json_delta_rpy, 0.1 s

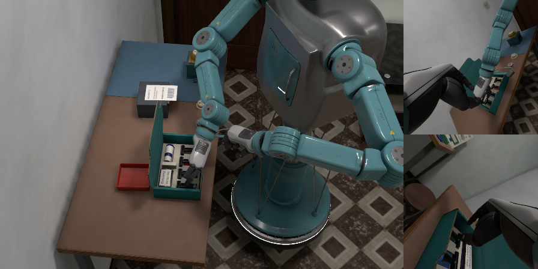R 526 174 919, 44 3 -90, 55 78 29, 15, tips 15 24 124, 15 65 126, 6 43 74. L 418 255 1103, 14 -22 -97, -49 83 -26, 11, tips 15 -28 124, 15 -66 126, 6 -44 74. Base. Camera 834 1005 2213, -25 -58 -77, -92 39 0

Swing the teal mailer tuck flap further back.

{"right": {"position": {"x": -1.4, "y": 0.0, "z": 5.7}, "grip": 0.12}, "left": {"grip": 0.11}}
